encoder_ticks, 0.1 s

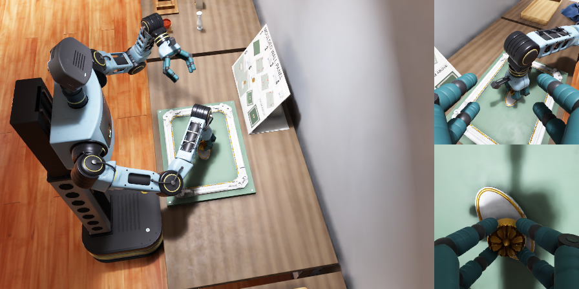R joints 59 10 -66 82 56 -101 92, 472 1 59, 0 0 -100, 87 -49 0, 18, tips 19 -16 130, 19 18 130, -19 19 130, -19 -18 131. L joints 32 35 8 132 -93 97 -97, 424 156 348, 42 -74 -53, -87 -50 0, 63, tips 19 40 131, 19 -39 131, -19 -39 131, -19 39 131. Torso joints 680. Base. Camera 383 -880 1486, 9 52 -85, 99 -16 1
2719,2158,1292,2986,2690,896,3099,18,19,-16,130,19,18,130,-19,19,130,-19,-18,131,2409,2449,2134,3552,986,3149,949,63,19,40,131,19,-39,131,-19,-39,131,-19,39,131,680,0,0,2048

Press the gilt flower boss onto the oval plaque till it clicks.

2721,2155,1292,2981,2690,897,3098,3,18,-4,126,21,-4,120,-17,-5,119,-17,7,119,2409,2449,2134,3552,986,3149,949,63,19,40,131,19,-39,131,-19,-40,131,-19,40,131,680,0,0,2048
